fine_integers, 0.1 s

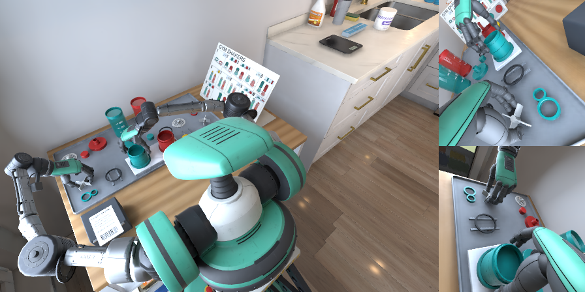R 566 113 88, 0 -2 -100, 68 73 -1, 85, tips 15 -3 125, 24 97 125, 6 97 125, -10 40 66, -22 39 59. L 605 345 27, 0 -1 -100, -1 100 -1, 33, tips 15 -23 124, 24 -71 126, 6 -71 125, -10 -40 66, -22 -39 59. Base. Camera -116 193 786, 53 -39 -75, -61 -79 -2
56639,11347,8816,11542,29146,-241,8528,1485,-346,12452,2387,9670,12524,641,9693,12508,-984,4028,6555,-2162,3898,5912,60520,34548,2684,-144,31371,-140,3329,1517,-2258,12439,2392,-7088,12558,640,-7087,12536,-999,-4002,6591,-2152,-3931,5943,0,0,0

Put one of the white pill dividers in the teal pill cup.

56880,11454,8866,5108,31012,-126,8549,1472,-316,12456,2388,9688,12521,642,9713,12508,-990,4035,6552,-2144,3957,5889,60541,34570,2650,-144,31376,-141,3347,1538,-2250,12468,2409,-7112,12557,636,-7083,12562,-959,-4017,6563,-2123,-3930,5928,14,1,2
